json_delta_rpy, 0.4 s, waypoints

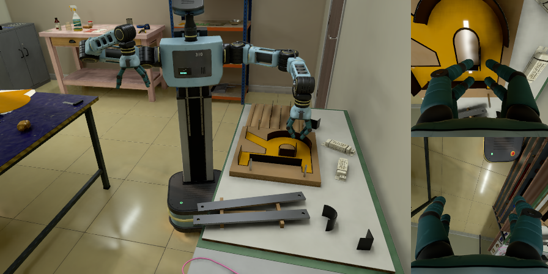R 337 -269 326, 0 0 -100, 0 100 0, 112, tips 19 -66 131, 19 66 131, -19 66 131, -19 -66 131. L 539 435 138, 0 0 -100, 32 95 0, 19, tips 19 18 131, 19 -18 131, -19 -17 131, -19 17 131. Base. Camera 1653 -3 794, -86 3 -50, 6 100 -3

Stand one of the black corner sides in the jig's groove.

{"right": {"position": {"x": -1.0, "y": 0.6, "z": 0.4}, "ring": {"ring_x": 0.0, "ring_y": 0.1, "ring_z": 0.0}}, "left": {"position": {"x": -0.8, "y": 0.4, "z": 0.1}, "thumb": {"thumb_x": 0.0, "thumb_y": -0.3, "thumb_z": 0.0}, "index": {"index_x": 0.0, "index_y": -0.1, "index_z": 0.0}, "middle": {"middle_x": 0.0, "middle_y": -0.1, "middle_z": 0.0}, "ring": {"ring_x": 0.0, "ring_y": 0.2, "ring_z": 0.0}}, "base": {"forward": 11.4, "left": -3.4, "turn_left": 0.0}}
